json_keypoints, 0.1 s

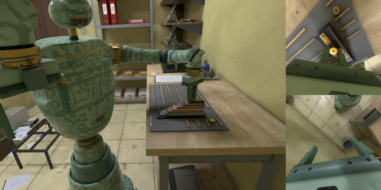R 386 -334 283, 0 0 -100, 0 100 0, 110. L 514 296 112, -1 1 -100, -31 -95 0, 24. Base. Camera 753 -461 463, -53 75 -40, 82 56 -5
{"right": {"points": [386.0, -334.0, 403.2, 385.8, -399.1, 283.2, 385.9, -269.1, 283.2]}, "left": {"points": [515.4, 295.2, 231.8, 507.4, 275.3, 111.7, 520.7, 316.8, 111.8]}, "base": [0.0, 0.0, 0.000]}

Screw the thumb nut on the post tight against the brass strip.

{"left": {"points": [515.9, 295.2, 231.3, 505.5, 268.6, 111.2, 523.6, 323.3, 111.4]}, "base": [0.1, 0.0, 0.000]}
